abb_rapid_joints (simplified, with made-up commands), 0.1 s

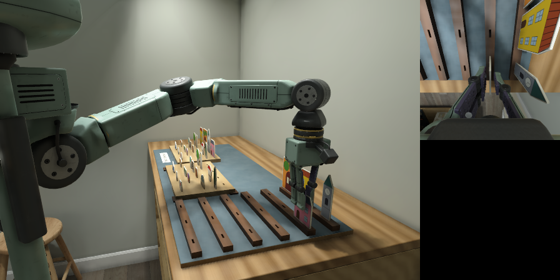R joints 9 108 91 87 72 90 39, 552 -452 88, 0 0 -100, 71 -71 0, 16. Torso joints 618. Base. Camera -54 -545 369, 84 49 -23, 50 -87 -1
MoveAbsJ [9.3,107.6,91.0,87.4,72.4,89.8,38.5], v10, fine, tool0;
g_MoveTo 16.0;
Set_torso [617.8];
Set_base [0.0,0.0,0.0];

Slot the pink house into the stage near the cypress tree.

g_MoveTo 0.0;
Set_base [0.0,-0.1,0.0];
